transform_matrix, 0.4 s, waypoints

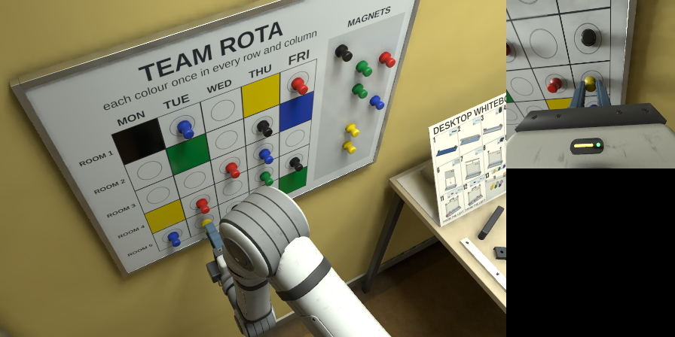R 569 303 988, 95 33 0, 0 1 -100, 19. Camera 19 246 1880, 63 -5 -78, -13 -99 -4
matrix: 0.327 -0.001 0.945 0.569 -0.945 0.011 0.327 0.303 -0.010 -1.000 0.002 0.988; gripper: 0.019

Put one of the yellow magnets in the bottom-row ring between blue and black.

matrix: 0.334 -0.008 0.943 0.575 -0.943 0.004 0.334 0.305 -0.006 -1.000 -0.006 0.987; gripper: 0.018
